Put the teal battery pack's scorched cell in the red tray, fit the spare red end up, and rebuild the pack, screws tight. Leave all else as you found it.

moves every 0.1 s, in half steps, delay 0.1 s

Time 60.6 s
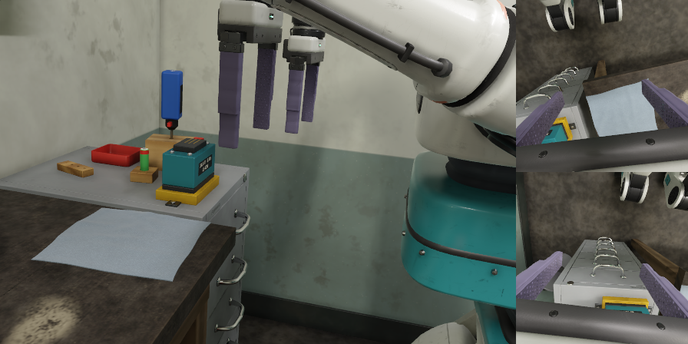C517 R525546482500600500469500405128e583490529 L498536410500600500468500405128e486482337

hold
R500494500 L500494500
R500480500e500482500 L500480500e500482500
R500464500e500464500 L500464500e500464500
R500454500e500456500 L500454500e500456500
R500450500e499456499 L500452500e501456501
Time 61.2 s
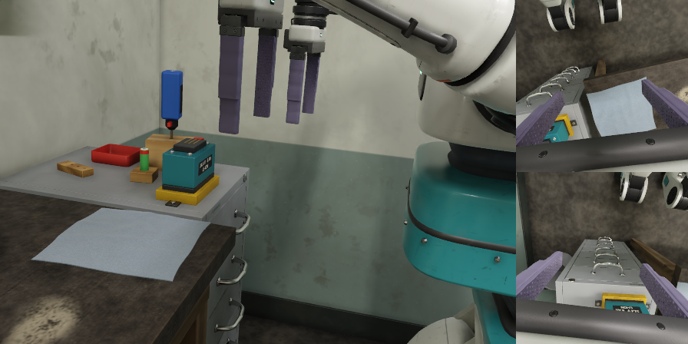C517 R525539482500600500469500405128e583484529 L498529410500600500468500405128e487475337

R500456500e499458499 L500456500e501458501
R500464500e500462500 L500462500e500462500
R500476500e501466501 L500474500e497468500
R500490500 Le497482500
hold
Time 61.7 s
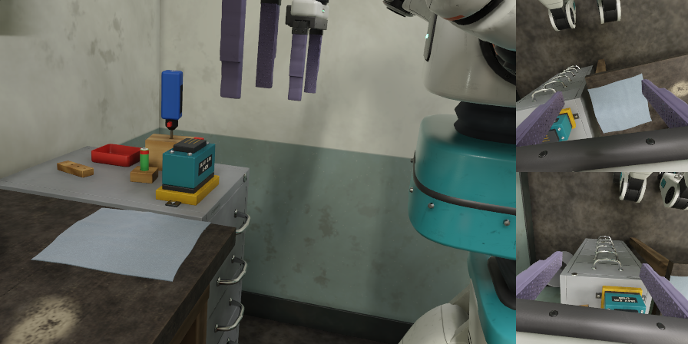C517 R525530482500600500469500405128e583474529 L498521410500600500468500405128e486466337

hold
hold
hold
B500500499
B500500494
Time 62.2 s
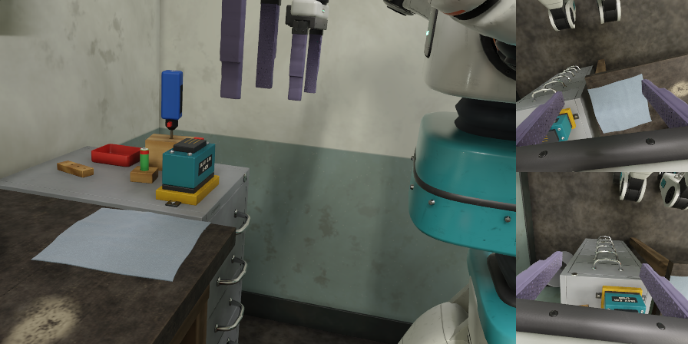C517 R525530482500600500469500405128e583474529 L498521410500600500468500405128e486466337

B500500486
B500500477
R501500501 L501500501 B500500468
B500500459
B500500452
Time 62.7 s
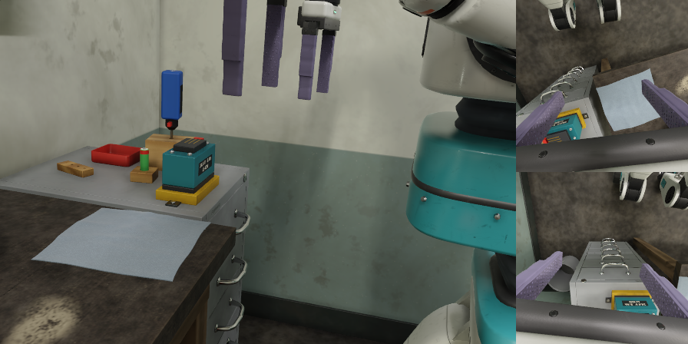C517 R534530489500600500459500409128e597474529 L500521419500600500459500409128e481466348

B500500445
B500500439
L501500501 B500500434
R503500500 B500500429
B500500425
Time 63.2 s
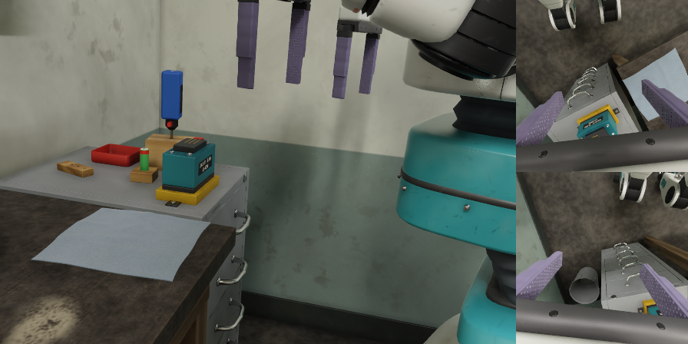C517 R559530499500600500438500421128e629474523 L509521440500600500438500421128e473466375

B500500422
B500500421
B500500420
B500500421
B500500422
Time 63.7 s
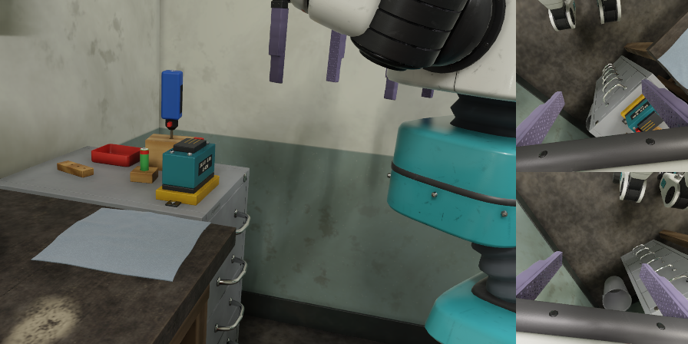C517 R592530504500600500418500443128e667474505 L527521462500600500417500444128e473466411

B500500424
B500500427
B500500432
B500500437
B500500443
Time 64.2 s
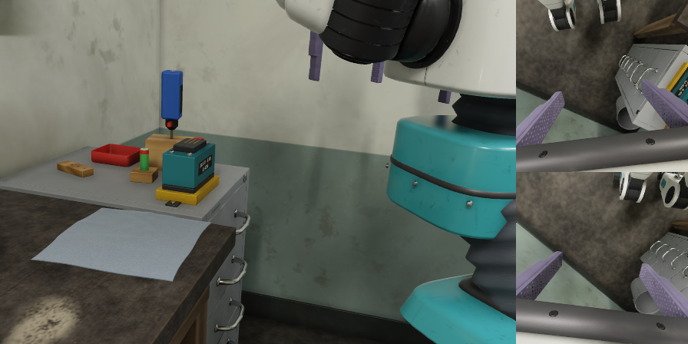C517 R622530499500600500405500468128e694474480 L548521477500600500405500468128e482466442

B500500450
R499500501 B500500457
B500500465
B500500474
L497500500 B500500482
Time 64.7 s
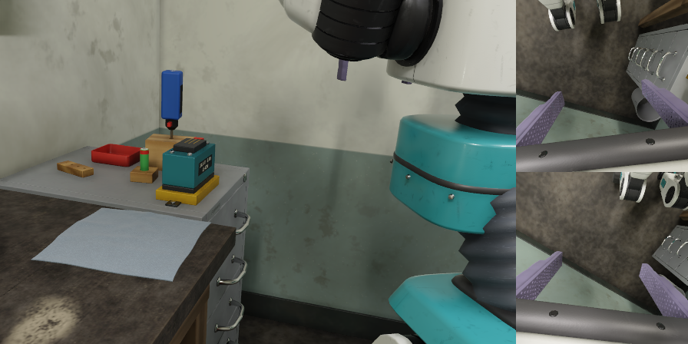C517 R638530493500600500401500483128e706474463 L561521482500600500401500483128e491466458

R497500500 B500500491
B504500498
B515500501
B530500500
B543500500
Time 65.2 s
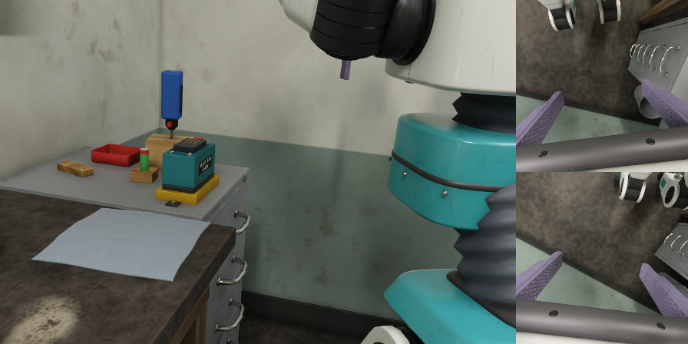C517 R638530498500600500401500484128e706474468 L561520488500600500401500485128e491466466

B552500500
B557500500
B558500500
B554500500
B546500500
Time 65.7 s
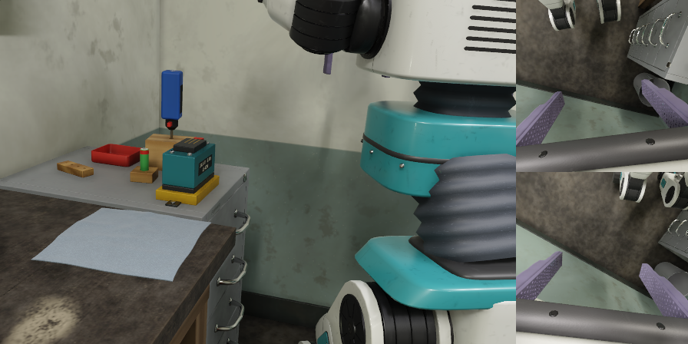C517 R633530529500600500401500484128e701474498 L556521519500600500401500485128e486466496

B535500500
B522500500
hold
B500500505
B498500514
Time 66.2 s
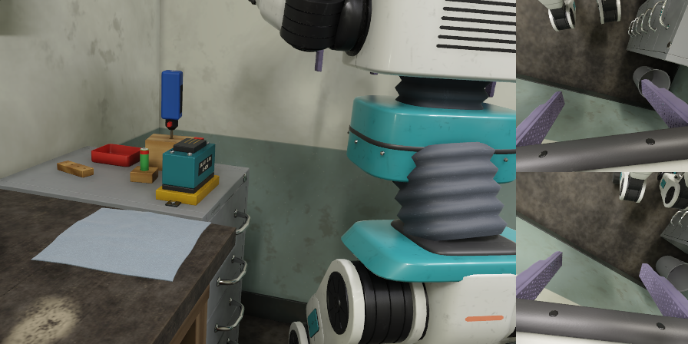C517 R631530539500600500401500484128e699474509 L555521529500600500401500484128e484466506

B499500524
B500500534
R499500501 L499500499 B501500542
B501500550
B501500557
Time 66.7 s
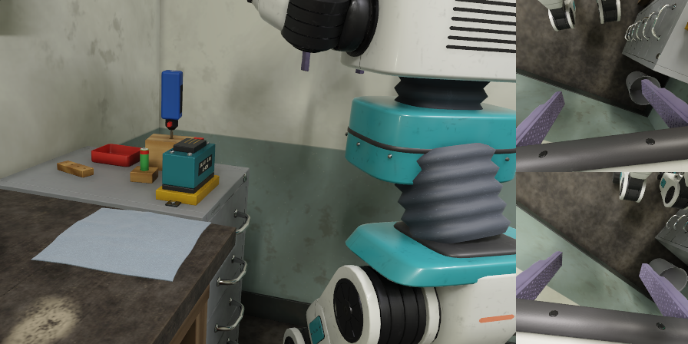C517 R617530545500600500405500470128e688474525 L542521524500600500404500471128e476466491

B500500564
L497500500 B500500569
R499498499 B500500573
B500500576
B500500578
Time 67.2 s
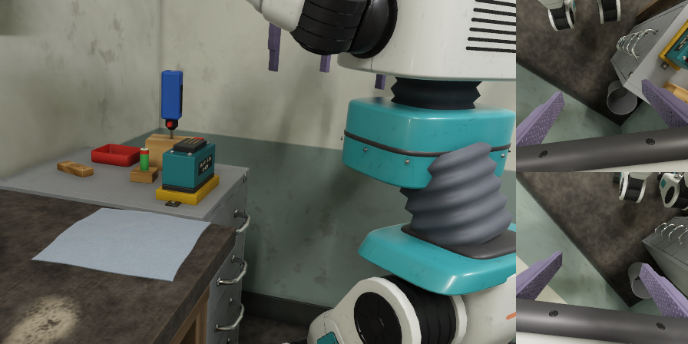C517 R587530550500600500416500446128e662474550 L521521510500600500416500446128e466466461

R500500500 B500500579
B500500579
B500500577
B500500574
B500500571
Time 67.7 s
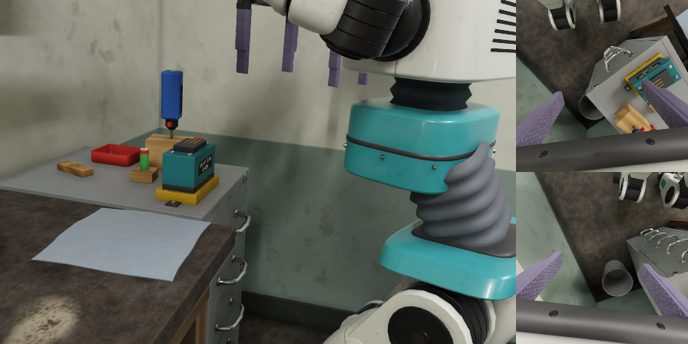C517 R555530547500600500436500423128e626474569 L503521489500600500435500424128e465466425

B500500566
B500500560
B500500553
L501498501 B500500545
B500500537
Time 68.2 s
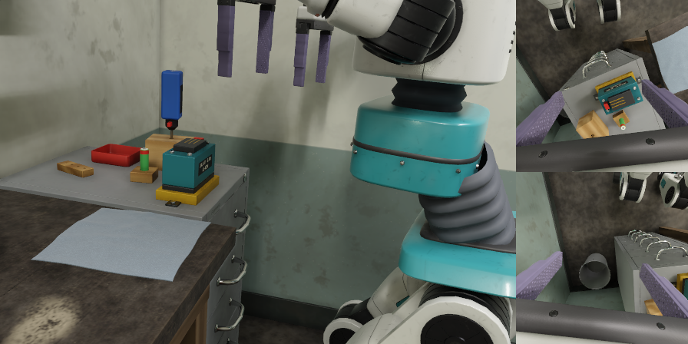C517 R532530538500600500454500411128e596474575 L494521470500600500454500411128e471466400

R501500501 L501500501 B500500529
B500500519
B500500509
R501500501 L501500501
hold
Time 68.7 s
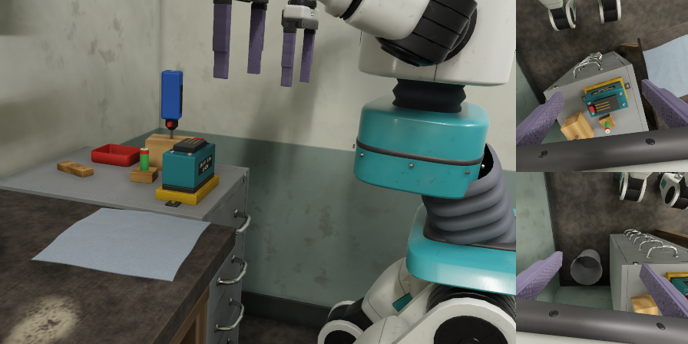C517 R526530535500600500460500408128e588474576 L493521465500600500460500409128e474466393

hold
hold
R497472500500502500462 L496502496505486490460
R489448497500506500500 L491502490511470479460
R454454485500522500500 L484504485516458473460
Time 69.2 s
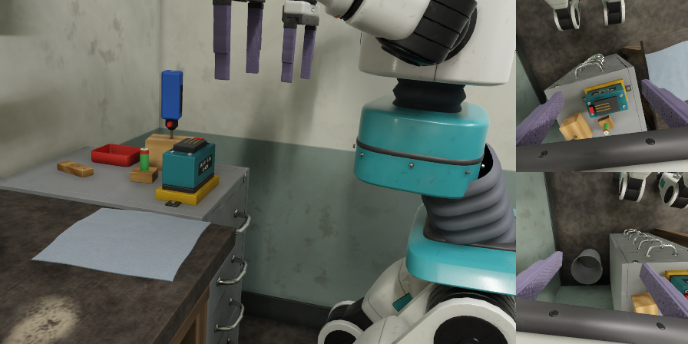C517 R525524535500600500458500409128e587472575 L492521464507600504470506405128e473468389

R419476476500540500500 L481504485519450467500
R402492472500548500500e411464464 L480504483519448464500
R398500471500550500500 L480502483519448464471
R398500471501550501500 L478500485520448466500
R397502472500550503500 L477502486520448466500
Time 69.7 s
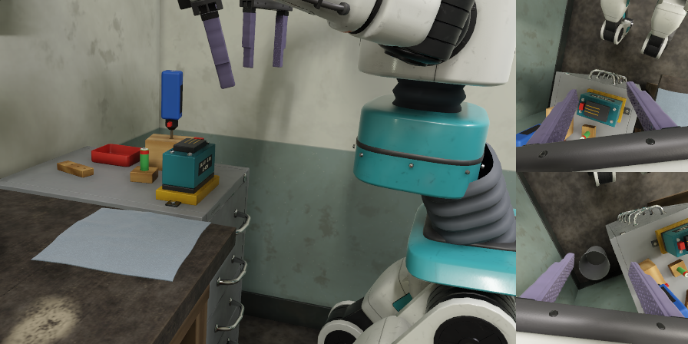C517 R500521527501600500423501436090e563464565 L486522460530590532524525406080e474480366

R395502470500550503500 L475502485519448464500e528534421
R397502472501550501500 L474498486519448464500e535532420
R397502472503550503500 L472498487520448466500e541532423
R398500471501550504500 L471500486520448466500e546530426
R402500472500548503500 L470500484519448464500e552522429
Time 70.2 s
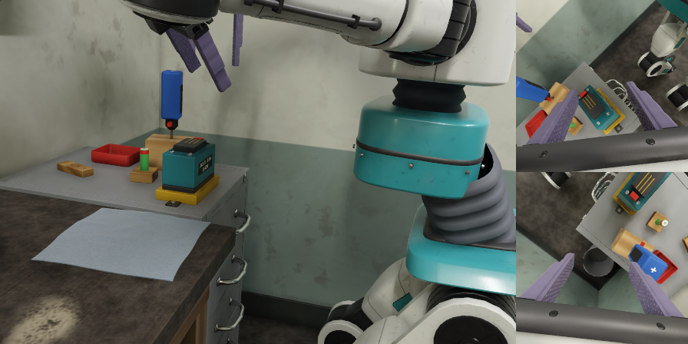C517 R471521519501600500402501479090e540463546 L479522456533569564574523437080e484490344

R406500477500546503500 L470498484519448464500e553520436
R426502481500536503500 L468498483519450467500
R450502486503524503500 L470498484517454468500
R475502496503512503500 L477498489514464477500
R490500501 L484500491509474484500
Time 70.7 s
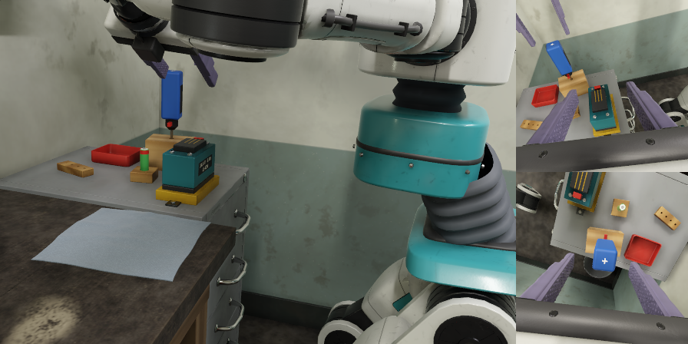C517 R455521514501600500400501507090e527467527 L471521452517549585598503478080e498494330

L492500497
hold
L499500501500500500500
hold
R500504500
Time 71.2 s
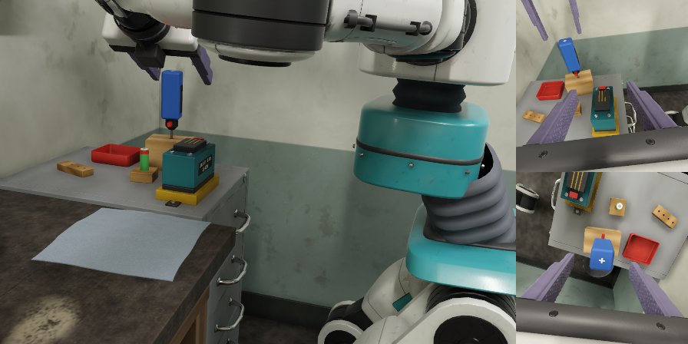C517 R454521515500600500400500507090e527467527 L470521451514547587599500484080e500494329

R500528500500498500500
R500558500500496500500
R500584500500494500500 L500500500
R501598499500492500500
R500600497
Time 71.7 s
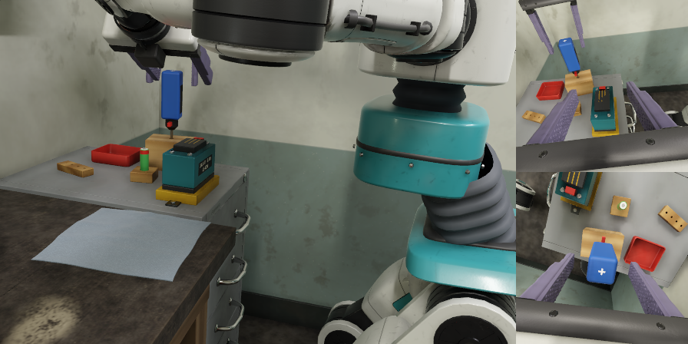C517 R454539514500600500400500503090e527474532 L470521451514547587599500484080e500494329

R499594499
R500572497
R500548500
R500524500
hold
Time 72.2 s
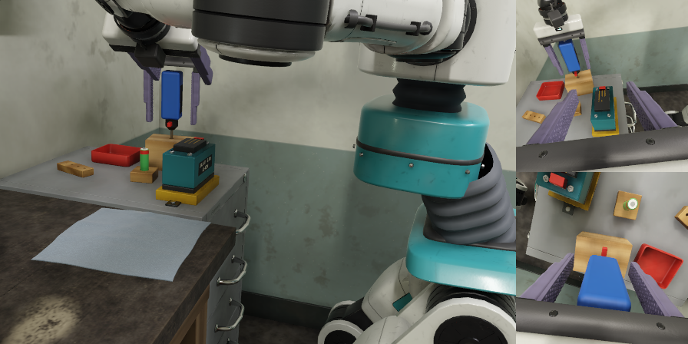C517 R454556514500600500400500502090e526482534 L470521451514547587599500484080e500494329

hold
hold
R500500500499500501460
R500500500500500500460
R500500500500500500460
R500500500
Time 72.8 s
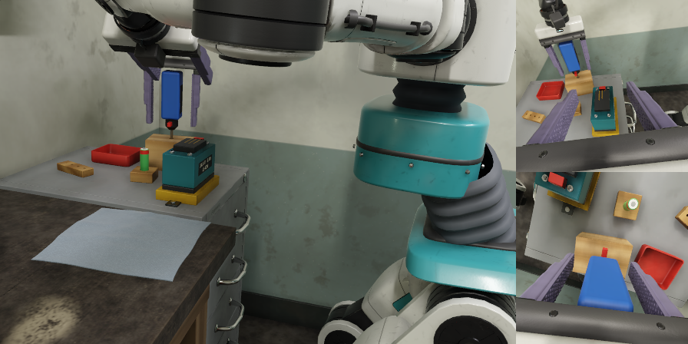C517 R454556514500600500400500502090e526482534 L470521451514547587599500484080e500494329

hold
R500500500500500500460
R500500500500500500460
R500500500500500500460
R500500500500500500460
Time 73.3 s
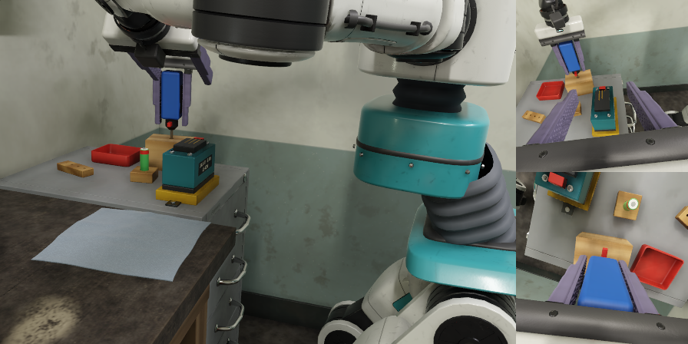C517 R454556514500600500400500502042e527482535 L470521451514547587599500484080e500494329

R500500500500500500490
R500488500500500500490
R500466500500500500490
R500442500
R500426500
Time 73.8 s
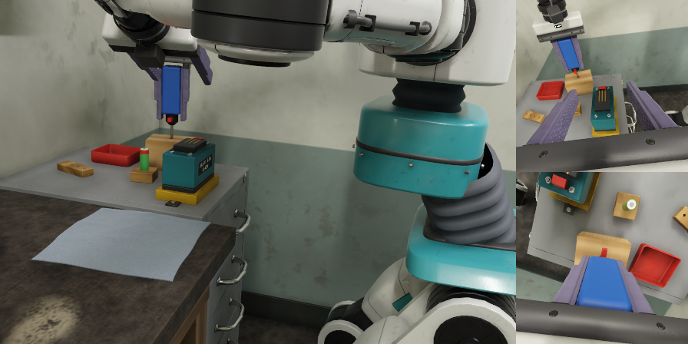C517 R454549514500600500400500502042e527479534 L470521451514547587599500484080e500494329

R500430500
R500448500e502470487
R500470500
R501486499
hold
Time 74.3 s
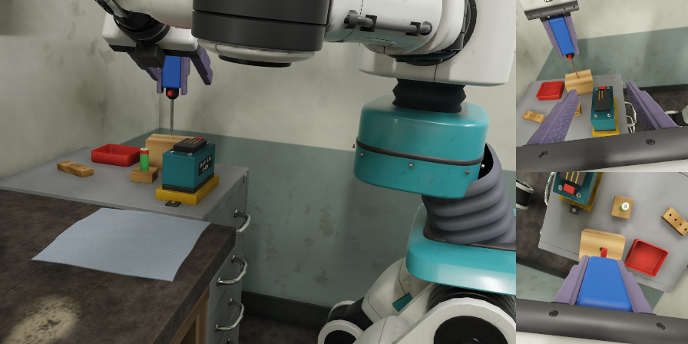C517 R454538514500600500400500502042e528473532 L470521451514547587599500484080e500494329

hold
hold
R506476492
R515454484500496500500
R527444473500478500500
R534452466500458500500
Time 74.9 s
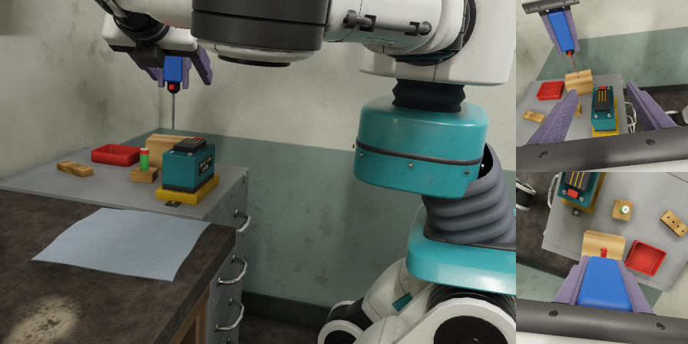C517 R457531512500600500400500499042e529468533 L470521451514547587599500484080e500494329

R532466466500446500500
R530480470500440497500
R528488472500440497500
R528490472500440500500
R528490472500440500500
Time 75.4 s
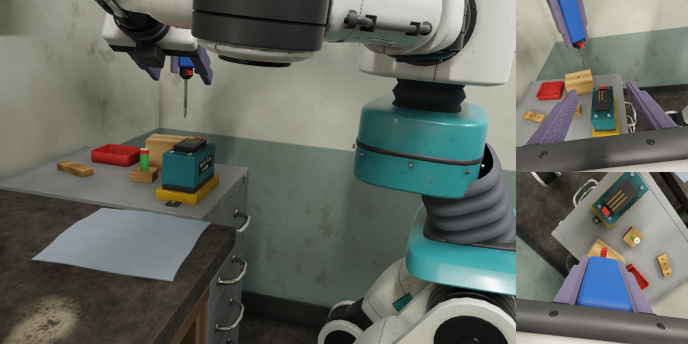C517 R465525503500600500415500448042e533465536 L469521451514547587599500484080e500494329

R527490470499440499500 L501500504
R527490470499440499500 L504500523
R527490473500440500500 L509500549
R525490474500444500500e504492502 L512500573
R524490476500448500500e503492500 L514500587
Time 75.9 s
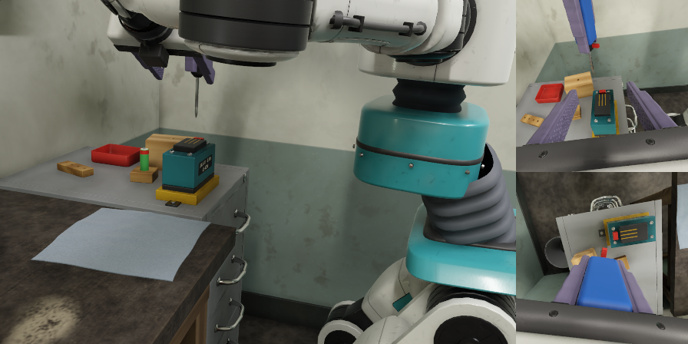C517 R473522495499600500458500409042e534464538 L471521459515547587599500484080e493494334

R518492481500460500500e501494499 L515498589
R513494488500474500500 L513498583
R507496493499486499500e501500501 L508500563e466486546
L506500540
L503498519
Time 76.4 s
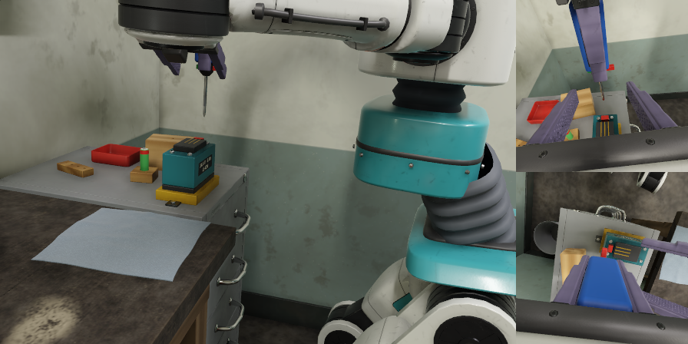C517 R476521491500600499484499401042e534463538 L474521480515547587599500483080e481492348

L500500506
L500500500
hold
L500500503
L500500521
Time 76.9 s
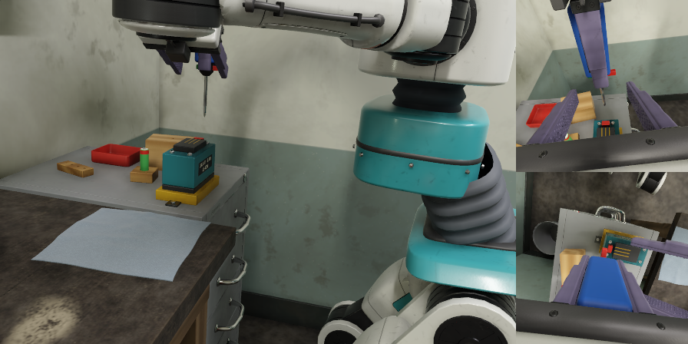C517 R476521491500600499484499401042e534464538 L474521481514547587599500484080e481492349

L502498541
L503498551
L503500551
L494500535
L485500516
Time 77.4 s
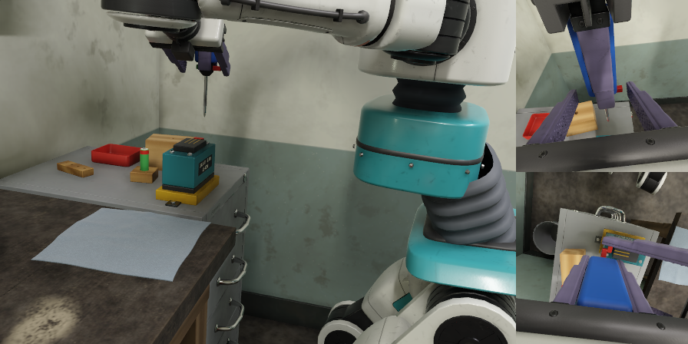C517 R476521491500600499484499401042e534463538 L474521493515547587599500484080e475490360

L484500503
L487500501
L490500501
L497500500
L507500493
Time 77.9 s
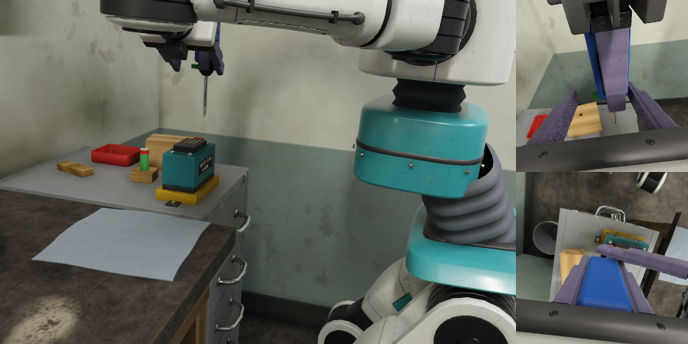C517 R476521491500600499484499401042e534463538 L472521494515547587599500484080e475491361

L515500484
L512500457
R500500497 L504500432
R505510488 L497500425
R508524479 L492500429
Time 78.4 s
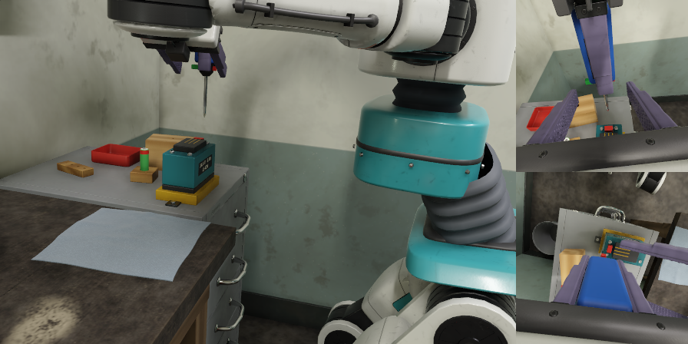C517 R477522490500600499484499401042e534464538 L473521481514547587599500484080e481493349

R511536477 L492502419
R510542475 L487504404496502501500
R507536483 L481510396484502503500
R503524495 L476518395470504505500
R503512500500500500500e501504504 L471524397459506508500e519476483
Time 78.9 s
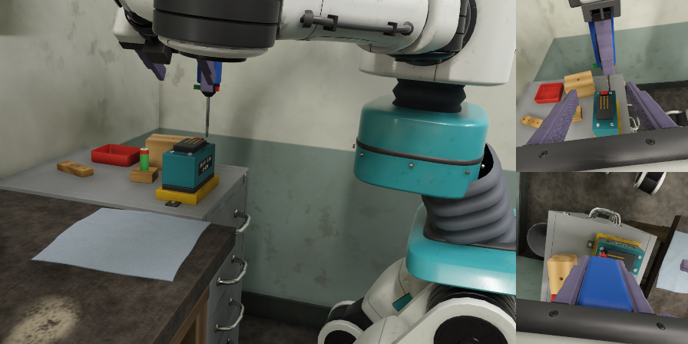C517 R479532485500600500484500401042e532468538 L469524455514557581598501483080e494493334

L466528393451506509500
L463530390449506509500
L462530392447506510500
L462530395446506511500
L466530402444504513500
